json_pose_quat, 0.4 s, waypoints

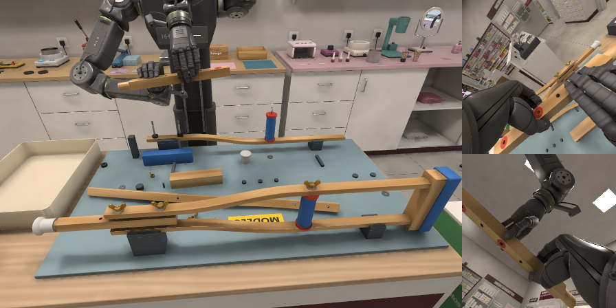R 531 -40 342, 99 10 1, -1 -1 100, 16, tips 12 25 104, 16 54 105, 4 53 105, -10 53 102, -24 51 92. L 533 33 352, 2 10 -100, -100 -5 -2, 20, tips 12 -22 104, 17 -55 106, 3 -55 105, -10 -54 103, -23 -55 92. Base. Camera 1206 109 551, -83 5 -55, 7 100 -1
{"right": {"position": [0.531, -0.040, 0.342], "rotation": [0.475, 0.473, 0.521, 0.528], "gripper": 0.016, "thumb": [0.012, 0.025, 0.104], "index": [0.016, 0.054, 0.105], "middle": [0.004, 0.053, 0.105], "ring": [-0.010, 0.053, 0.102], "little": [-0.024, 0.051, 0.092]}, "left": {"position": [0.533, 0.033, 0.352], "rotation": [0.041, -0.724, 0.689, 0.026], "gripper": 0.020, "thumb": [0.012, -0.022, 0.104], "index": [0.017, -0.055, 0.106], "middle": [0.003, -0.055, 0.105], "ring": [-0.010, -0.054, 0.103], "little": [-0.023, -0.055, 0.092]}, "base": [0.000, 0.000, 0.000]}

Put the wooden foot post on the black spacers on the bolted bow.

{"right": {"rotation": [0.474, 0.474, 0.521, 0.529], "gripper": 0.001, "thumb": [0.015, 0.056, 0.090], "index": [0.016, 0.037, 0.098], "middle": [0.004, 0.045, 0.102], "ring": [-0.010, 0.050, 0.101], "little": [-0.023, 0.049, 0.092]}, "left": {"gripper": 0.001, "thumb": [0.021, -0.068, 0.073], "index": [0.016, -0.027, 0.091], "middle": [0.004, -0.041, 0.098], "ring": [-0.010, -0.046, 0.100], "little": [-0.023, -0.051, 0.092]}}
